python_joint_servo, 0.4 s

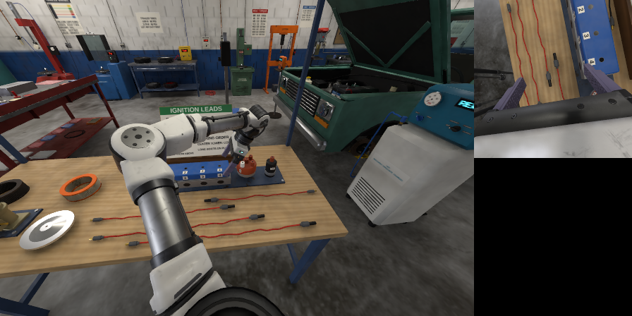R joints -39 113 96 95 -96 -109 33, 751 24 243, -4 52 -85, 100 7 0, 110. Torso joints 670. Base. Camera 256 -3 655, 79 -3 -62, -4 -100 0
arm.servo_j([-0.672, 1.972, 1.675, 1.665, -1.669, -1.903, 0.584])
arm.gripper.move(0.110)
torso.move(0.670)
base.move(0.000, 0.000, 0.000)

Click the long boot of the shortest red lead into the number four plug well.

arm.servo_j([-0.714, 1.931, 1.713, 1.797, -1.640, -1.846, 0.483])
arm.gripper.move(0.102)
